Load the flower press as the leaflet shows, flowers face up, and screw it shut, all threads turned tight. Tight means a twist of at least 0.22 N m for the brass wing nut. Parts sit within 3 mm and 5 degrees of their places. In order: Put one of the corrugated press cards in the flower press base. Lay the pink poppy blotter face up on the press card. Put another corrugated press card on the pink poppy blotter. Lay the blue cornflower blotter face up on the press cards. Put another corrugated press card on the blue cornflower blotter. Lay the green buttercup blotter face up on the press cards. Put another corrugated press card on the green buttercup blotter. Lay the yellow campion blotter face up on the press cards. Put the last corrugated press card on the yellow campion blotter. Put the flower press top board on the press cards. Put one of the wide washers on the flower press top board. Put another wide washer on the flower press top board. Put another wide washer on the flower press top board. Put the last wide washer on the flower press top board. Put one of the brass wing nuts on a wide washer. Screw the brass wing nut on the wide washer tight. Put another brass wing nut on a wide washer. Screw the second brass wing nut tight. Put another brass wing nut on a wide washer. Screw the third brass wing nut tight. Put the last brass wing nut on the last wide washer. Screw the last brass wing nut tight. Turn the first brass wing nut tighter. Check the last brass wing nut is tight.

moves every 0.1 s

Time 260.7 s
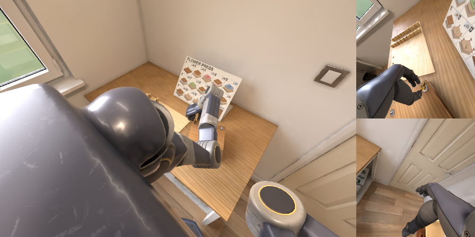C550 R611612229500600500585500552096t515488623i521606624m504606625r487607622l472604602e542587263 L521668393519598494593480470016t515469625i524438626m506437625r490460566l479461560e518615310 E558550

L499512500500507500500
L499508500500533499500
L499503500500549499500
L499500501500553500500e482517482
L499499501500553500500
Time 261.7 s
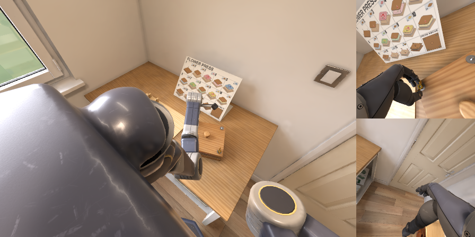C550 R611612229500600500585500552096t515488623i521606624m504606625r487607622l472604602e542587263 L521672394493598481471480406017t516469624i524437626m506437625r490460566l479461560e503626304 E558550

L502499499500550499500t498498500i499502499
L502499499500552499500t498499500
L502499499500553499500
L502499498500553499500i500502499
L502499497500554500500
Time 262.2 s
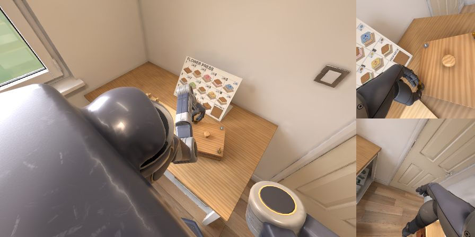C550 R611612229500600500585500552096t515488623i521606624m504606625r487607622l472604602e542587263 L522672395481598494406480473016t514469624i523437625m506437625r490460566l479461560e500621318 E558550

L501499496500554500500
L501498496500553499500i501502500
L500498496500553499500
L499498496500541500500t500499500
L499498497500519500500
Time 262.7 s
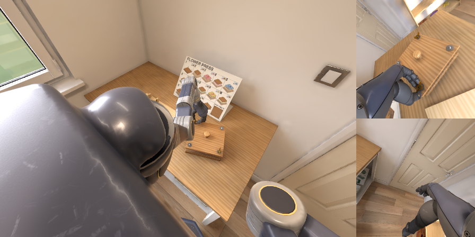C550 R611612229500600500585500552096t515488623i521606624m504606625r487607622l472604602e542587263 L523672394484598512423480561016t514468624i524438625m506437625r490460566l479461560e498610334 E558550

Lt501500500
hold
hold
L499495500501478500500e505509488
L499491501501455500500
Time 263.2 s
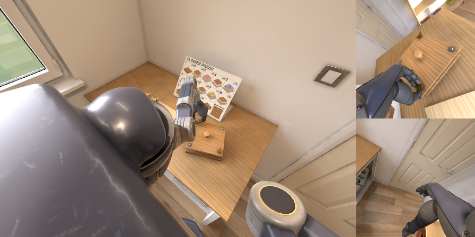C550 R611612229500600500585500552096t515488623i521606624m504606625r487607622l472604602e542587263 L523671394482598509413480545015t515468624i524438625m506437625r490460566l479461560e499611332 E558550

L498488500500447500500
L498487500500447500500i500499500
L498492501500448500500
R500500499 L498496501500448500500
L498498500500447500500
